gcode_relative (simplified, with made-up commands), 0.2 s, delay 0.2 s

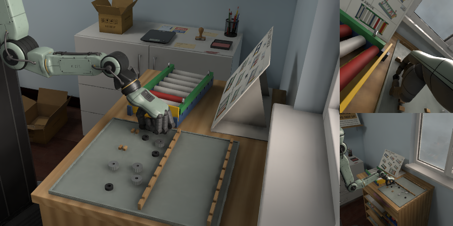R 583 138 5, 5 1 -100, 99 13 5, 9, tips 22 35 128, 24 74 130, 8 52 87, -14 48 78. Base. Camera 1153 -718 668, -45 74 -49, 84 54 4

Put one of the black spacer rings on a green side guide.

G91 G1 X-0.5 Y0.7 Z7.9 A0.0 B0.0 C0.0 S9.5
